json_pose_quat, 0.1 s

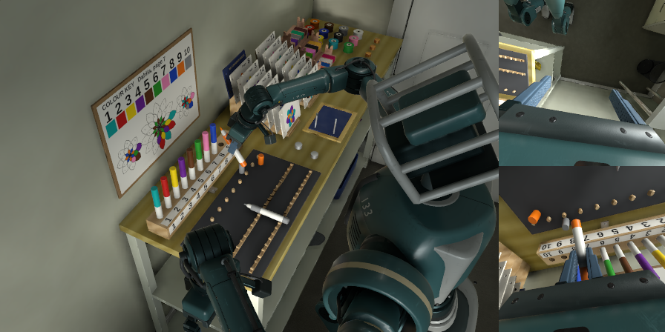R 558 -194 128, 36 1 -93, 0 100 0, 17. L 295 342 259, 0 0 -100, 0 100 0, 110. Base. Camera 61 661 1022, 33 -63 -70, -88 -47 0
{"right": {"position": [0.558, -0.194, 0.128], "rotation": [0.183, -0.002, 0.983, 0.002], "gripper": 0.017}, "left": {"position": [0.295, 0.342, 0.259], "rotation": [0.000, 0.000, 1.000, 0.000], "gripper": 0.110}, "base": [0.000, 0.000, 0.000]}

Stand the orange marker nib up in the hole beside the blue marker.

{"right": {"position": [0.600, -0.242, 0.126], "rotation": [0.323, 0.003, 0.947, 0.002], "gripper": 0.000}}
